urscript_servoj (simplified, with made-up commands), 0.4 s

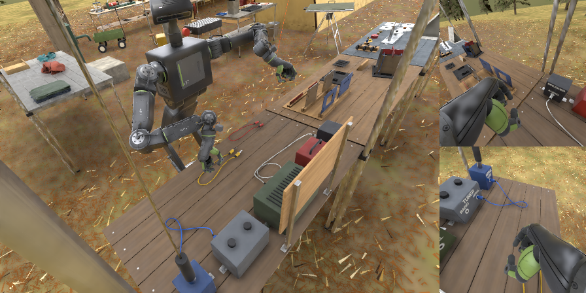R joints 48 42 -59 113 32 -114 159, 478 -243 114, 44 18 -88, -12 -96 -25, 10, tips 17 29 106, 18 65 108, 7 44 74, -10 40 66, -22 39 59. L joints 100 78 -97 132 48 -85 126, 458 336 269, 40 -24 -88, -51 -86 0, 10, tips 17 -29 106, 17 -65 108, 6 -44 74, -10 -40 66, -22 -40 59. Torso joints 442. Base. Camera 1023 -676 827, -58 50 -65, 72 69 -11
right: servoj([0.8367, 0.7255, -1.0380, 1.9706, 0.5575, -1.9828, 2.7796])
right: rq_move(229)
right: set_thumb([0.017, 0.029, 0.106])
right: set_index([0.018, 0.065, 0.108])
right: set_middle([0.007, 0.044, 0.074])
right: set_ring([-0.010, 0.040, 0.066])
right: set_little([-0.022, 0.039, 0.059])
left: servoj([1.7426, 1.3578, -1.6975, 2.3091, 0.8436, -1.4751, 2.1926])
left: rq_move(227)
left: set_thumb([0.017, -0.029, 0.106])
left: set_index([0.017, -0.065, 0.108])
left: set_middle([0.006, -0.044, 0.074])
left: set_ring([-0.010, -0.040, 0.066])
left: set_little([-0.022, -0.040, 0.059])
set_torso([0.442])
set_base([0.000, 0.000, 0.0000])

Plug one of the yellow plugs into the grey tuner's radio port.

right: servoj([0.8432, 0.7630, -1.1768, 2.1039, 0.4600, -1.8281, 2.5560])
right: set_thumb([0.018, 0.029, 0.106])
right: set_index([0.017, 0.065, 0.108])
right: set_middle([0.007, 0.044, 0.073])
right: set_little([-0.021, 0.039, 0.059])
left: set_thumb([0.017, -0.028, 0.107])
left: set_middle([0.006, -0.044, 0.075])
left: set_little([-0.021, -0.039, 0.058])
set_base([0.000, 0.000, 0.0002])
